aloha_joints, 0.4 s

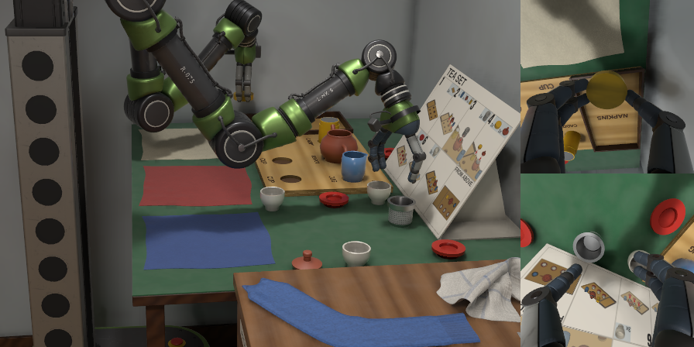R joints -10 26 96 -36 -100 -129, 626 -186 110, 0 1 -100, -58 82 1, 74, tips 0 -45 145, 12 45 147, -12 46 147. L joints 26 -4 138 -32 -105 -143, 350 414 112, 0 -1 -100, 18 98 -1, 47, tips 0 32 145, 12 -33 146, -12 -31 146. Torso joints 521. Base. Camera 159 -1870 763, 10 93 -36, 100 -10 2
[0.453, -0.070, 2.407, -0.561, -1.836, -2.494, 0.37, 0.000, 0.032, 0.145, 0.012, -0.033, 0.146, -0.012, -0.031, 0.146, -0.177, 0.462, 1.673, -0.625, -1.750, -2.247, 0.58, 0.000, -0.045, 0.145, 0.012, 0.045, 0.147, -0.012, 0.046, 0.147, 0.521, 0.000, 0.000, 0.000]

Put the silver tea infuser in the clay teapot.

[0.453, -0.070, 2.408, -0.562, -1.836, -2.495, 0.26, 0.000, 0.019, 0.142, 0.012, -0.020, 0.144, -0.012, -0.021, 0.145, -0.120, 0.476, 1.607, -0.642, -1.730, -2.197, 0.59, 0.000, -0.046, 0.145, 0.012, 0.046, 0.147, -0.012, 0.045, 0.147, 0.521, 0.000, 0.000, 0.000]
